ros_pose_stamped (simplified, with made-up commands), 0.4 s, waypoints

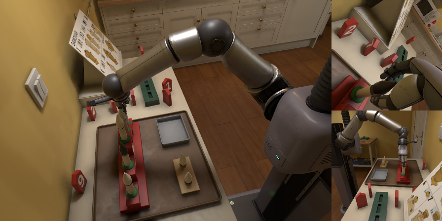R 545 -306 142, 0 0 -100, -6 -100 0, 30, tips 13 18 105, 20 60 105, 5 61 105, -8 34 55. Base. Camera 471 297 666, -10 -72 -68, -98 20 -6
pose: {position: {x: 0.5454, y: -0.3061, z: 0.1424}, orientation: {x: 1.000, y: -0.029, z: 0.001, w: 0.001}}
gripper: {position: 0.0303}
thumb: {thumb_x: 0.0126, thumb_y: 0.0178, thumb_z: 0.1045}
index: {index_x: 0.0200, index_y: 0.0605, index_z: 0.1052}
middle: {middle_x: 0.0055, middle_y: 0.0610, middle_z: 0.1050}
ring: {ring_x: -0.0084, ring_y: 0.0342, ring_z: 0.0550}
base: {forward: 0.0000, left: 0.0000, turn_left: 0.000}

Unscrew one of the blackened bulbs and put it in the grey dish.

pose: {position: {x: 0.5448, y: -0.3055, z: 0.1418}, orientation: {x: 0.985, y: -0.175, z: 0.001, w: 0.001}}
gripper: {position: 0.0302}
thumb: {thumb_x: 0.0127, thumb_y: 0.0180, thumb_z: 0.1045}
index: {index_x: 0.0198, index_y: 0.0612, index_z: 0.1057}
middle: {middle_x: 0.0047, middle_y: 0.0616, middle_z: 0.1052}
ring: {ring_x: -0.0084, ring_y: 0.0342, ring_z: 0.0548}
base: {forward: 0.0000, left: 0.0002, turn_left: 0.001}
